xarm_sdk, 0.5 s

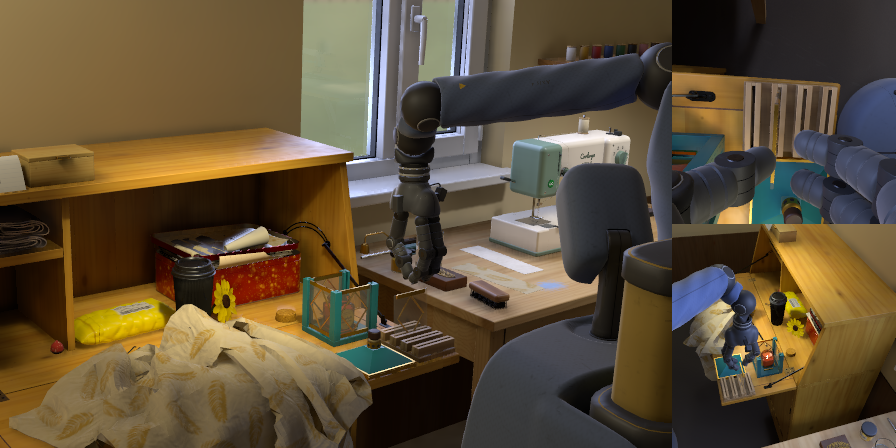R 669 -107 154, -8 -1 -100, -98 -16 8, 11, tips 0 -17 176, 15 16 178, -15 16 178. Base. Camera -823 900 740, 84 -47 -27, -48 -88 3
arm.set_servo_cartesian([668.6, -107.2, 154.2, 175.6, 0.1, -80.6])
arm.set_gripper_position(62)
arm.move_thumb(0.0, -17.4, 176.1)
arm.move_index(15.2, 16.4, 178.0)
arm.move_middle(-15.2, 16.0, 177.5)
base.move(0.0, 0.0, 0.0)

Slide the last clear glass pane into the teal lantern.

arm.set_servo_cartesian([669.8, -105.9, 145.2, 175.3, -0.2, -80.7])
arm.set_gripper_position(61)
arm.move_thumb(0.0, -17.0, 176.1)
arm.move_index(15.2, 16.2, 178.0)
arm.move_middle(-15.2, 15.8, 177.5)
base.move(0.0, -0.1, 0.0)
